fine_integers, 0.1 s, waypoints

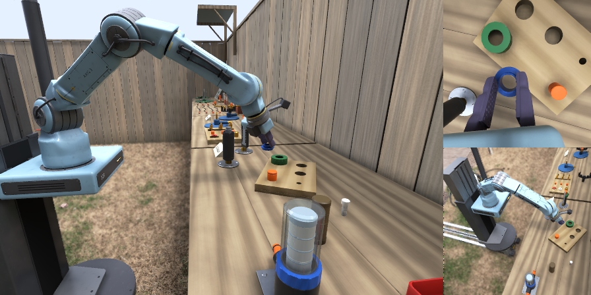R 741 -162 116, 49 21 -85, 40 -92 1, 26. Camera 508 -841 304, 11 95 -28, 99 -12 -1
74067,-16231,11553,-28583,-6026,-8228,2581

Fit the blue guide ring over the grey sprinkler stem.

69130,-12050,15257,-28459,-6294,-8236,1626
